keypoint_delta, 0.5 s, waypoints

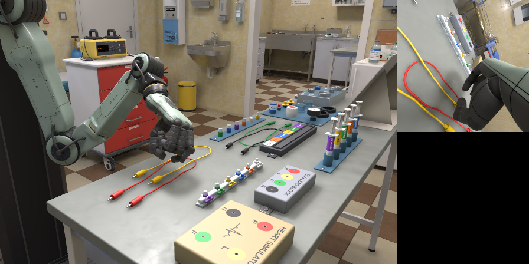R -77 333 728, -23 88 -41, 82 -5 -57, 8, tips 22 37 129, 24 76 130, 8 52 90, -14 48 80. Base. Camera 375, 0 33 94, 100 -1 0

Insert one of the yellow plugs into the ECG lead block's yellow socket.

R479545462498498496499498496t500500500i500500500m500500500r501500500 B500500500
